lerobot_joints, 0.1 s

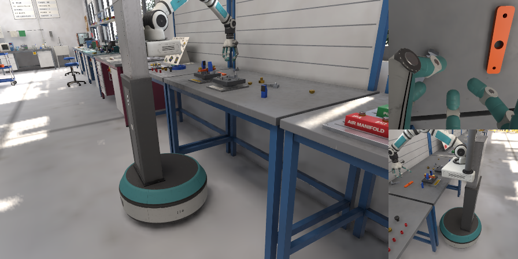R joints -17 52 76 0 53 -105, 679 186 923, -1 0 -100, -53 85 0, 37, tips 0 -27 146, 112 -37 129, 16 21 146, -16 21 147, -43 -14 147. Torso joints 741. Base. Camera -427 -1573 1150, 37 86 -35, 90 -42 -6
{"j1.pos": -16.6, "j2.pos": 52.2, "j3.pos": 75.6, "j4.pos": 0.1, "j5.pos": 52.6, "j6.pos": -105.3, "grip.pos": 23, "thumb_x.pos": 0.0, "thumb_y.pos": -26.5, "thumb_z.pos": 146.5, "index_x.pos": 112.1, "index_y.pos": -36.7, "index_z.pos": 128.8, "middle_x.pos": 15.8, "middle_y.pos": 21.3, "middle_z.pos": 146.4, "ring_x.pos": -15.6, "ring_y.pos": 21.2, "ring_z.pos": 146.8, "little_x.pos": -42.9, "little_y.pos": -13.9, "little_z.pos": 147.0, "t1.pos": 740.9, "forward.pos": 0.0, "left.pos": 0.0, "turn_left.pos": 0.0}

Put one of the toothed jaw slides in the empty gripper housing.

{"j1.pos": -18.3, "j2.pos": 61.8, "j3.pos": 61.6, "j4.pos": 0.0, "j5.pos": 56.5, "j6.pos": -110.5, "grip.pos": 23, "thumb_x.pos": 0.0, "thumb_y.pos": -26.4, "thumb_z.pos": 146.8, "index_x.pos": 112.1, "index_y.pos": -36.6, "index_z.pos": 128.8, "middle_x.pos": 16.0, "middle_y.pos": 20.9, "middle_z.pos": 146.5, "ring_x.pos": -16.0, "ring_y.pos": 21.9, "ring_z.pos": 146.5, "little_x.pos": -42.7, "little_y.pos": -14.4, "little_z.pos": 146.8, "t1.pos": 740.9, "forward.pos": 0.0, "left.pos": 0.0, "turn_left.pos": 0.0}
